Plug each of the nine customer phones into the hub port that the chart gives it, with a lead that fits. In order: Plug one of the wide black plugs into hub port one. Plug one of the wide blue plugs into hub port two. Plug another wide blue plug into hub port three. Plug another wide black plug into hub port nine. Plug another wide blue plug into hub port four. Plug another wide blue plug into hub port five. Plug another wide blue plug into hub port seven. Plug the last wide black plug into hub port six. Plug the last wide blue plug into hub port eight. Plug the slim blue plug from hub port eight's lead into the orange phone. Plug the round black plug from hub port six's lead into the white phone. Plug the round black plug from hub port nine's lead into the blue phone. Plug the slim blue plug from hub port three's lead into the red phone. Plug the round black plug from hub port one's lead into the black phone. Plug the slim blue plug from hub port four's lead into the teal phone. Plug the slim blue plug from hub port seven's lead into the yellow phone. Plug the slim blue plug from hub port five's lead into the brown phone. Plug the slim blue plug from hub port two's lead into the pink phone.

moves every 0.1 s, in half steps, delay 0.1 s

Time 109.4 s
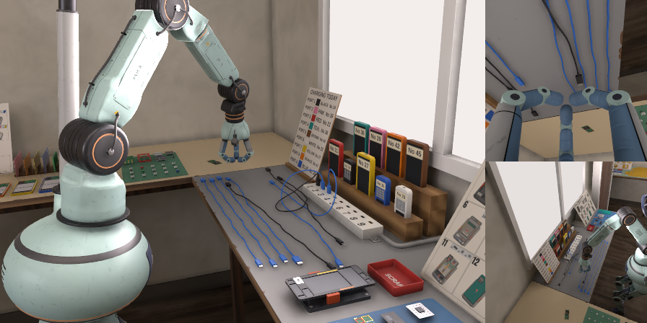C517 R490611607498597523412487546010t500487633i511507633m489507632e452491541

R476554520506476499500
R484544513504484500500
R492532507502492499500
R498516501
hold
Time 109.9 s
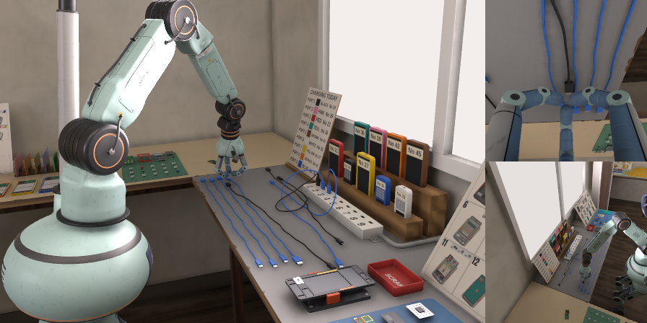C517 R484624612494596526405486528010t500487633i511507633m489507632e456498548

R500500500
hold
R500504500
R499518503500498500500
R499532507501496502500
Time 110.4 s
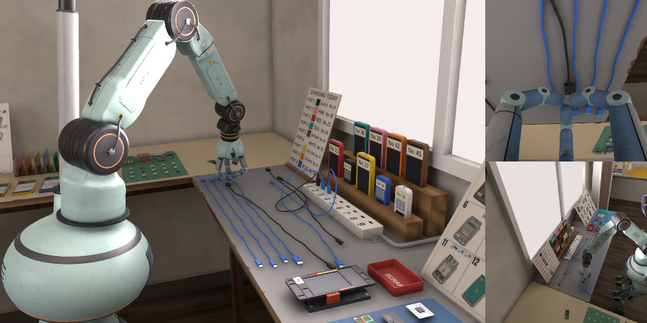C517 R484625612494596526405487527010t500487633i511507633m489507632e456498549

R499540507
R500540504500498500500
R500528500
R500518500
R500514500i503500503
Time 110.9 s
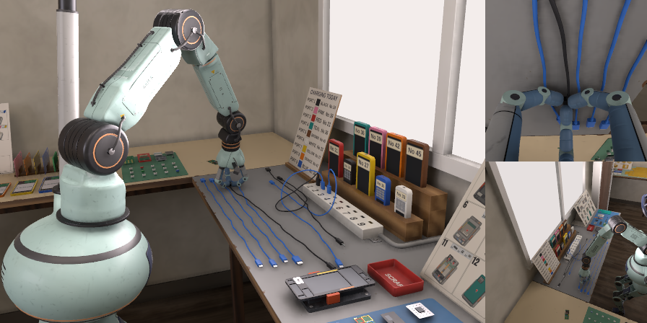C517 R484633613493596527404486525009t500487633i509507630m488507632e459504553

Ri504500505
Ri505500505
Ri505500506m501500502
Rt500505500i501498505m503498502
Ri500498504
R501514502t500505500m504498501
R501516502t500500499i499498503m504498501
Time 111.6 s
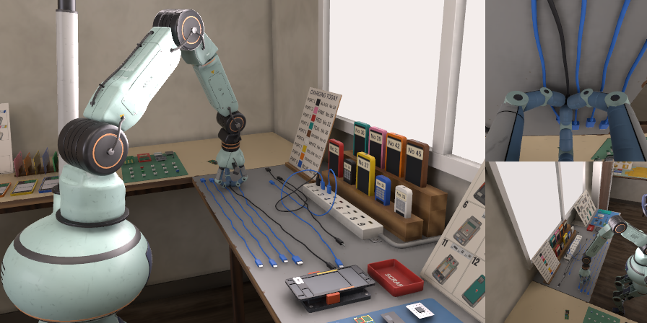C517 R484633613493596527404486525005t500490633i507506630m489506632e459504553

Ri499498503
Rm504498501
Ri499498503
Rm503498501
Ri499499503m503498501
Rt500501499i502500502m501500500
Rt500503498i499499500m503499498
Rt500505497i497497499m506497497
Rt500505497i496497499m506497497
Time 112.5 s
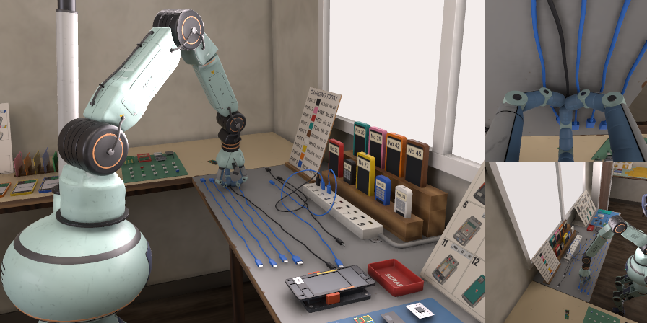C517 R484633613493596527404486525002t500490632i505504629m491505630e459504553

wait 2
R499512503
R499510503
hold
R499508503
hold
R499506503
hold
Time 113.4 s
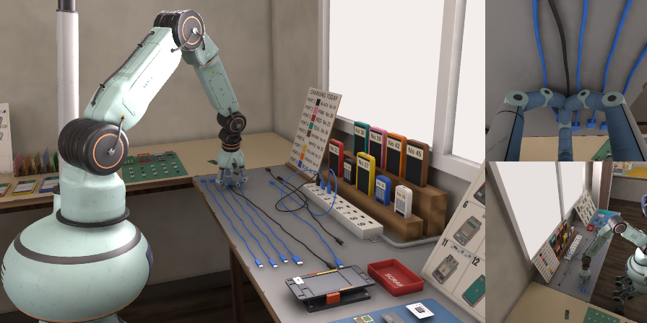C517 R484633613493596526404486525000t500491632i505504629m492503629e459504553

R499504503
R499498503
R499488503
R498474501i497498499m504499498
R499460498t500504498i497497498m505499498
R500456500t500504501i499499502m503500502
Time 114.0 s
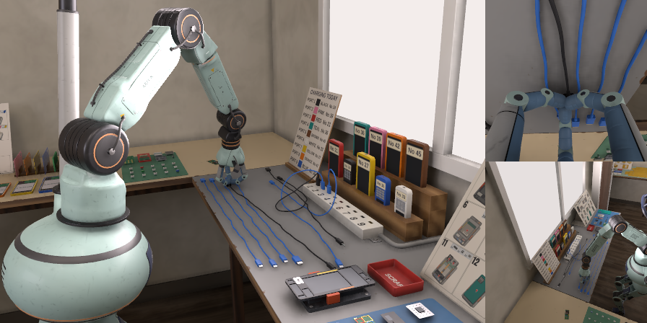C517 R484631614493596526404486525000t500491632i505503630m492503630e458502552

R500462500
R500478500t500504500i498498502m504499501
R500494500t500503498i498498499m503499498
Rt500506495i495496496m507497495
Rt500505496i496497497m505498496
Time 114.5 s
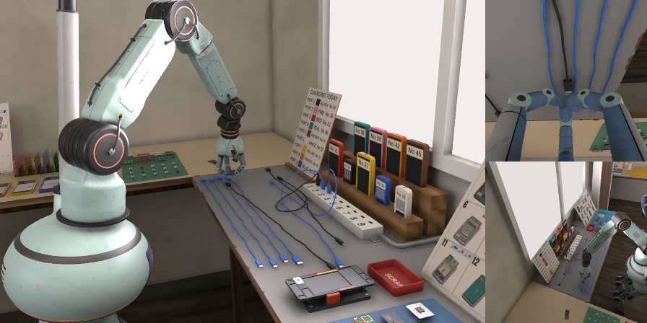C517 R484623613493596527404486525000t500492635i505504633m493504634e455498548

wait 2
R500502500t500502497i499498498m502499497
R499506498t500498498i503500499m499501499
R497510499t500495499i506502500m496503500
R497510499t500495499i506503500m496503500
Ri504502501
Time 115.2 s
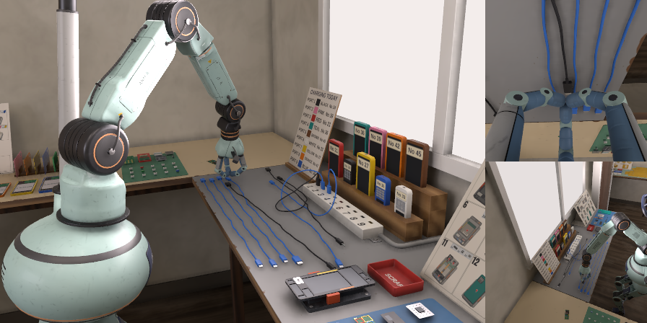C517 R483624613493596526404486525005t500489633i509505632m491505633e456498549

R499502498t500499500m499501500
hold
hold
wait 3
R501518502500494500500
R502534504500488500500
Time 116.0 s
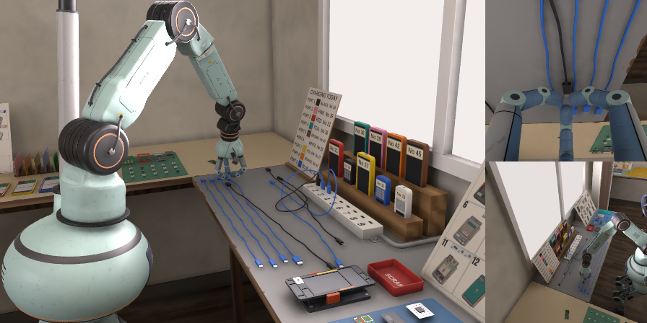C517 R483625613493596527404486525010t500487633i511506633m489507633e456499549

R502540504500490500500
R501540502502494499500
R501530502
R500518500
hold
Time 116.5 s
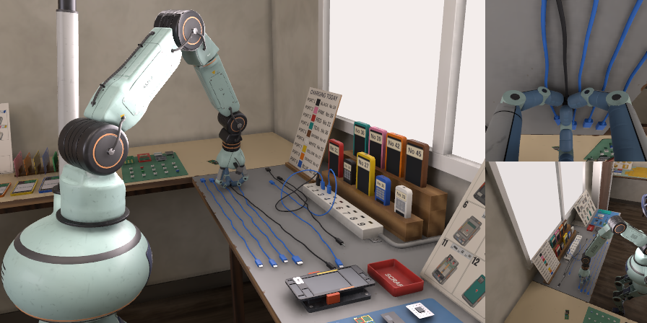C517 R484633614492596527403486518009t500487633i509506630m488507632e459504553

R500514500i503501504
Ri504501505m501500502
Ri505501506
R501514502t500505500i501499505m503498502
Ri500499504
Rt500505500i499498503
Rt500500499m504498501
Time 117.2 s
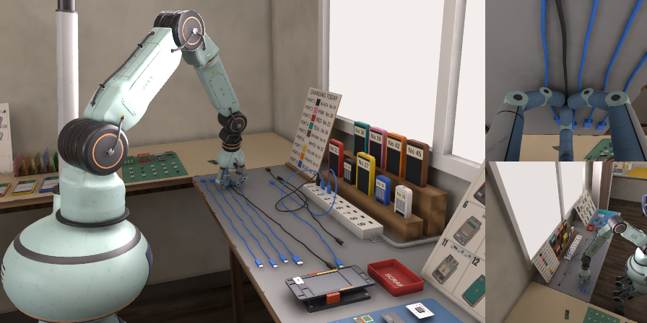C517 R484633613492596527403486518006t500490634i508506630m489506632e460504553

hold
Ri499498503
Ri504501503m503498501
hold
Rm503498502
Rt500502499i502500503m500500501
Rt500504498i499499501m502499500
Rt500506496i496497499m504497497
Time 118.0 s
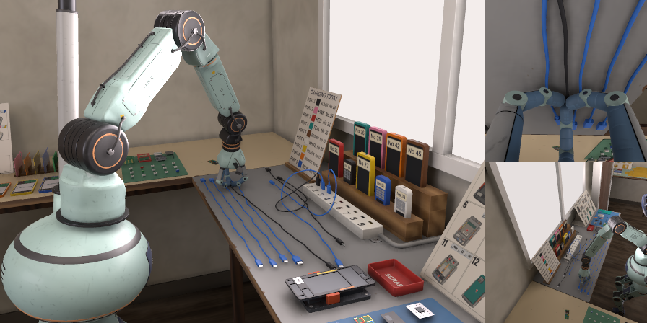C517 R484633614492596527403486518003t500489633i507505629m492505630e460504553

hold
R498514501
Rm504498499
R498510501m504499500
hold
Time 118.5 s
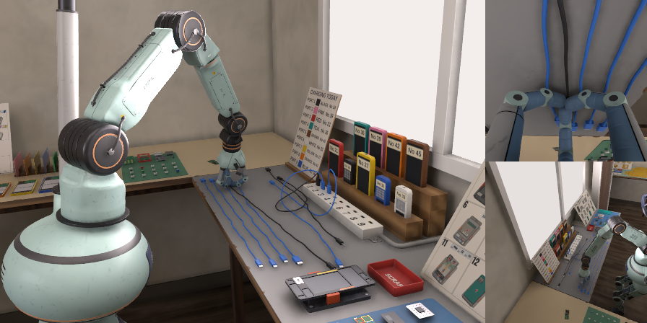C517 R484634613492596527403486518000t500491632i505504627m493503628e460505553

R496508502
hold
R498506501
hold
hold
R498504501
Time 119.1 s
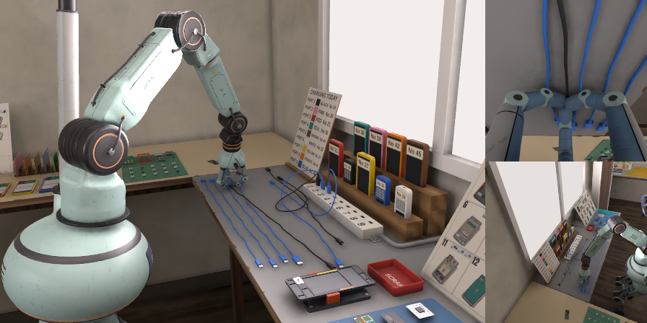C517 R484634613492596527403486518000t500491632i505504628m493503629e460504553

R498498501
R496488502
R498472501m504499498
R500460500t500504498m504499498
R500458500t500503501i499499503m502500503
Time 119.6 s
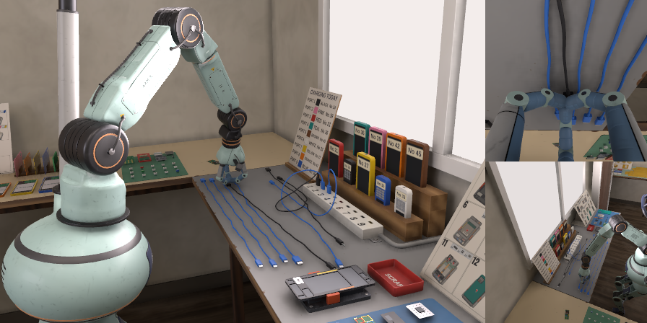C517 R484629614492596527403486518000t500492631i506504629m493503630e458502552

R500462500t500504501
R500478500i498498502m503499502
Rt500503498i499499500m502499499
R500500500t500506496i495497497m506497496
Rt500505496i497497497m504498496
Rm504498497
hold
R500502500t500503497i498498498m503499498
R500506500t500498498i502500500m499501499
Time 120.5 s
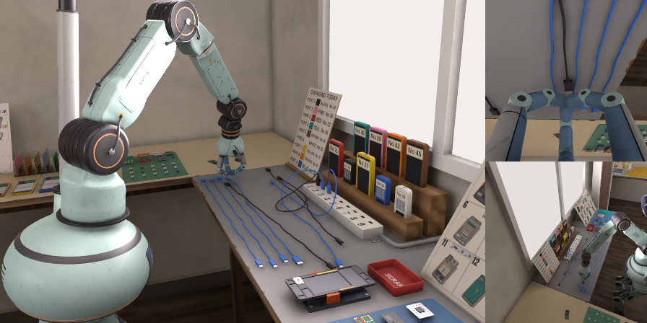C517 R484623614492596527403486518000t500493634i506504632m493504633e456498549

R500508500t500495498i505502500m496502499
R500508500t500495499m496503500
R500506500
hold
hold
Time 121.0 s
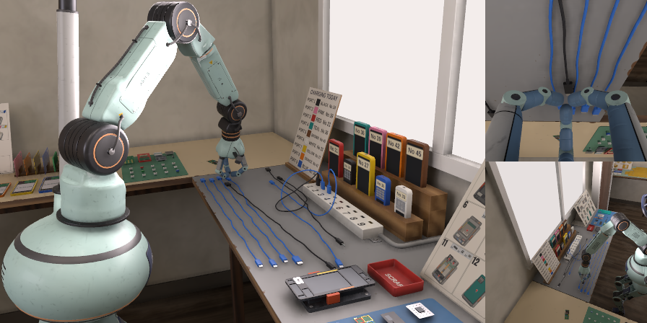C517 R484625614491596527403486518008t500487633i510506632m490506632e456499549

hold
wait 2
R500516500498490501500
R500534500498484501500
R501542502500486500500
R500538500502492499500
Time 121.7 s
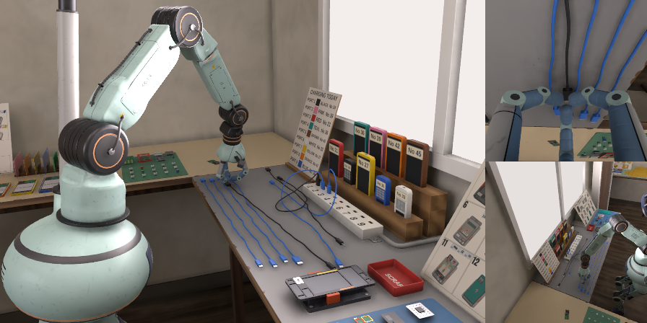C517 R484629614489596525402486511009t500487633i511506632m489507633e458502551

R499528498500496500500
R500516500
R500514500i502501503
Ri503501504
Ri504501504m500500502
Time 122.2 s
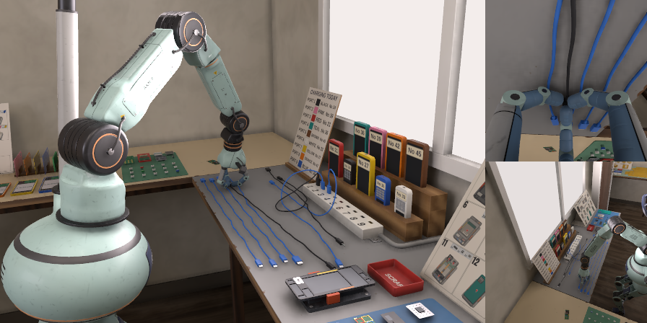C517 R484633613489596525401486508008t500487633i509506630m489507631e460505553

Ri505501505
Rt500505500i500499504m502498502
Ri499498503
R501514502t500505500m503498502
R501516502t500500499i499498503
Rt500500499i499498503m503498502
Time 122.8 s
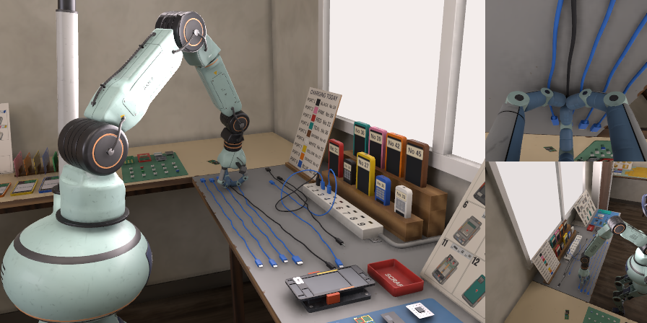C517 R484633613489596525401486508003t500491634i506505630m491506631e460505553

R499514503i499498503
R499512503i499498503m498501502
Ri499498503
R499512503t500502499i501500501m501500501
R500510504t500504497i499498499m504498499
R500508504t500506496i497497497m507497497
hold
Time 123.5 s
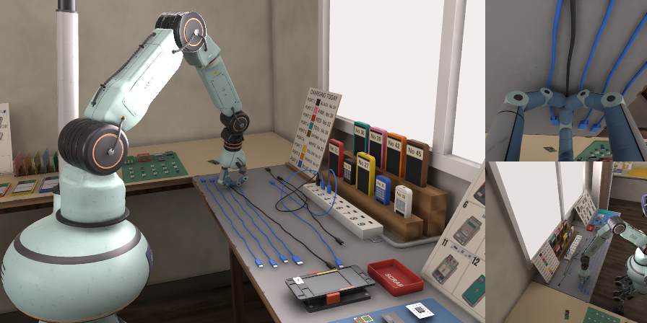C517 R484633613489596525401486508001t500490633i505504630m492505630e460505553

R499504503i496497498
R498498501
R498490501
R498474501t500499500i499499502m502499502
R500460500t500499501
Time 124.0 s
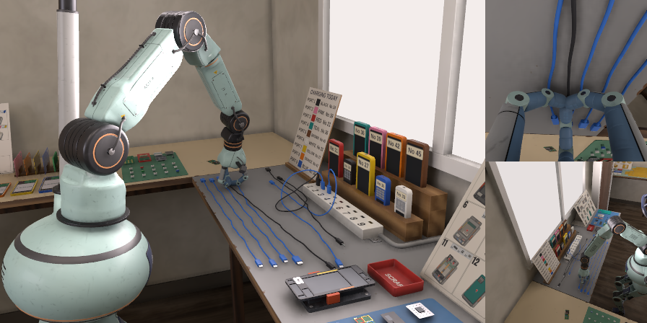C517 R484633614489596525401486508000t500492632i505504630m493504631e460504553

R500456500i498499502m503499501
R500462500t500502499i499500500m502500499
R500478500t500505497i496498497m505498496
R500492500t500508495i493496494m508496493
Rm508496494
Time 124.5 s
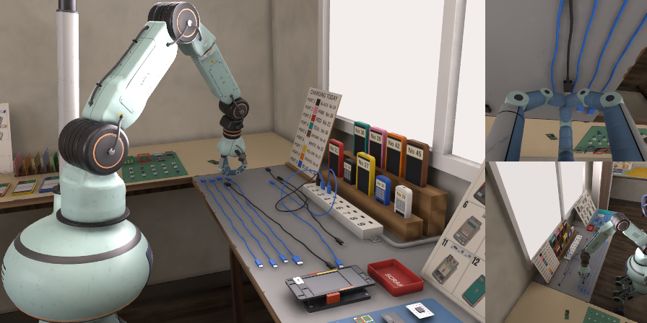C517 R484623614489596525401486508000t500491633i506503633m493503633e457499549

Rt500503498i497499498m503499498
Rt500502499i498499499
hold
R500504500t500500499i500499499m501499499
R500506500t500497499i503501500m498501499
R500508500t500495500i506503501m495503500
R502508499t500496500i505503501
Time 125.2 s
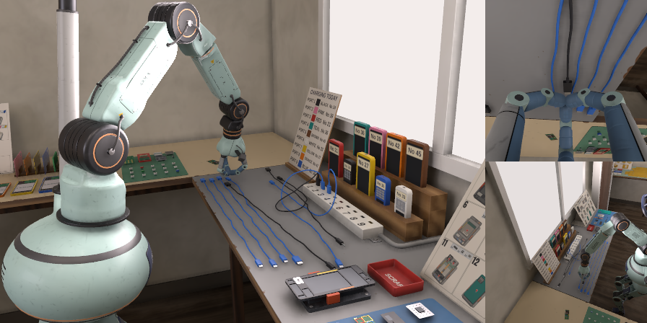C517 R484623614488596525401486508001t500491633i507503632m492504632e457499549

R502506499t500498500m498502500
Ri501501500m499501500
hold
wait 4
R499506485494504497500t500505500i495497500m504498500
R497512470486508494500
